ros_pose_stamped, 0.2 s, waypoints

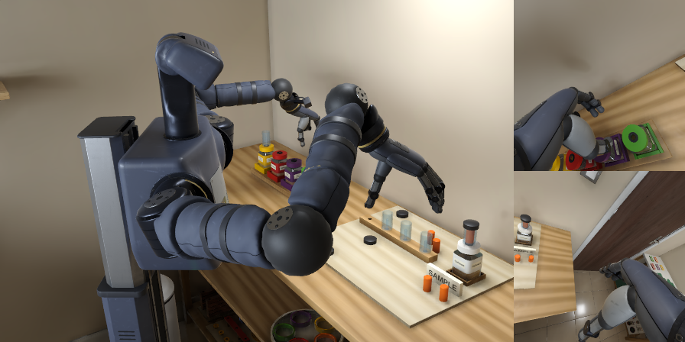R 486 -149 389, 0 0 -100, 100 0 0, 96, tips 15 -12 123, 21 106 124, 4 106 125, -13 107 122, -28 104 102. L 313 693 211, 0 0 -100, -73 -68 0, 45, tips 15 -17 124, 23 -77 125, 7 -77 125, -10 -40 66, -21 -39 60. Base. Camera 323 -1098 857, -10 92 -39, 99 9 -5
right_pose: {position: {x: 0.4862, y: -0.1485, z: 0.3892}, orientation: {x: -0.707, y: -0.707, z: 0.000, w: 0.000}}
right_gripper: {position: 0.0960}
right_thumb: {thumb_x: 0.0149, thumb_y: -0.0120, thumb_z: 0.1231}
right_index: {index_x: 0.0211, index_y: 0.1056, index_z: 0.1242}
right_middle: {middle_x: 0.0040, middle_y: 0.1063, middle_z: 0.1253}
right_ring: {ring_x: -0.0125, ring_y: 0.1067, ring_z: 0.1216}
right_little: {little_x: -0.0281, little_y: 0.1044, little_z: 0.1022}
left_pose: {position: {x: 0.3135, y: 0.6931, z: 0.2106}, orientation: {x: 0.916, y: -0.401, z: -0.001, w: 0.001}}
left_gripper: {position: 0.0452}
left_thumb: {thumb_x: 0.0151, thumb_y: -0.0168, thumb_z: 0.1240}
left_index: {index_x: 0.0232, index_y: -0.0770, index_z: 0.1250}
left_middle: {middle_x: 0.0068, middle_y: -0.0770, middle_z: 0.1250}
left_ring: {ring_x: -0.0097, ring_y: -0.0396, ring_z: 0.0656}
left_little: {little_x: -0.0214, little_y: -0.0392, little_z: 0.0597}
base: {forward: 0.0000, left: 0.0000, turn_left: 0.000}

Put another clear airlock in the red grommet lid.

right_pose: {position: {x: 0.4864, y: -0.1486, z: 0.3892}, orientation: {x: -0.707, y: -0.707, z: 0.000, w: 0.000}}
left_pose: {position: {x: 0.3524, y: 0.6455, z: 0.2062}, orientation: {x: 0.915, y: -0.404, z: -0.002, w: 0.001}}
left_gripper: {position: 0.0448}
left_thumb: {thumb_x: 0.0151, thumb_y: -0.0162, thumb_z: 0.1240}
left_index: {index_x: 0.0230, index_y: -0.0770, index_z: 0.1257}
left_middle: {middle_x: 0.0068, middle_y: -0.0772, middle_z: 0.1250}
left_ring: {ring_x: -0.0097, ring_y: -0.0397, ring_z: 0.0658}
left_little: {little_x: -0.0212, little_y: -0.0393, little_z: 0.0597}
